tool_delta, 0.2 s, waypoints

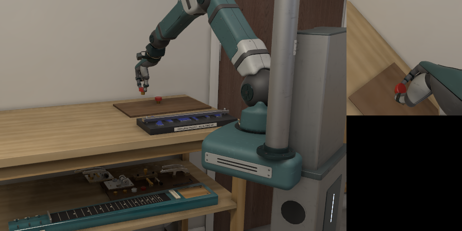R -123 351 1730, -1 100 1, -53 -1 85, 15, tips 15 25 124, 15 66 125, 6 45 62. Base. Camera 454, 0 26 97, 100 -1 0

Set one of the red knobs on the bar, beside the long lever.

R531454500501500495485t501513497i502486496m500500500 B500500500
